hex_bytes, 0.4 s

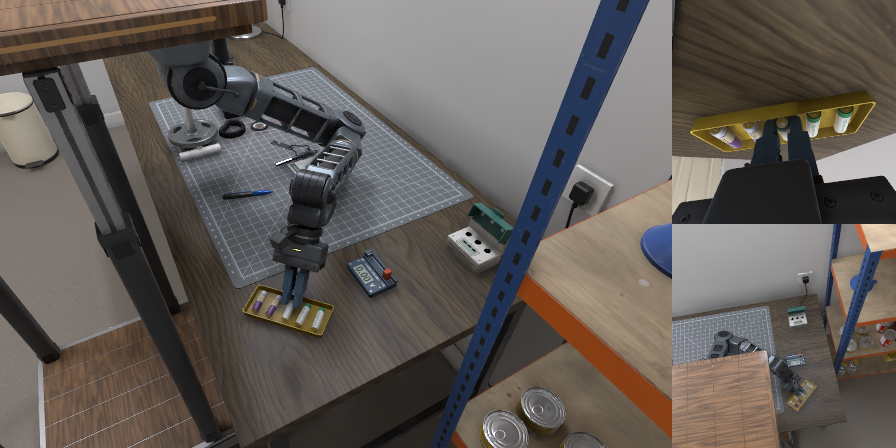R -87 692 534, -19 83 -52, 94 1 -33, 13. Camera 717, 0 67 74, 100 0 0

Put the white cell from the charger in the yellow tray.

800800800800800800B47
